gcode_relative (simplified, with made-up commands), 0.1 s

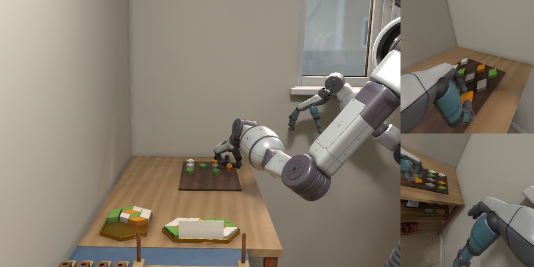R 529 -315 1004, 0 -1 -100, 100 0 0, 119, tips 21 -14 152, 30 130 154, 6 130 155. L 733 36 861, 2 -38 -93, -100 -6 0, 11, tips 24 -34 134, 26 -79 135, 9 -54 81. Base. Camera -196 1636 1384, 55 -81 -20, -83 -56 1

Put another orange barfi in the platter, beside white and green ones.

T2 G91 G1 X0.5 Y17.5 Z4.0 A0.0 B0.0 C2.4 S0.0
T2 M100 (middle) 0.0 -1.1 -1.3
